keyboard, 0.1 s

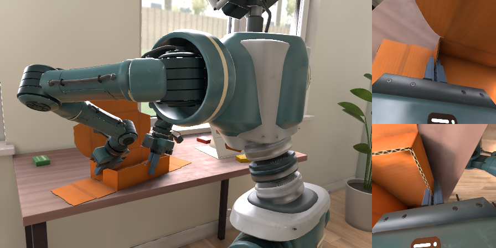R -112 375 973, -25 94 -24, 76 3 -65, 2. L -283 370 939, -52 76 39, 61 0 80, 3. Base. Camera 410, 1 20 98, 100 -4 0

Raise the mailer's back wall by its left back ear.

R> x2
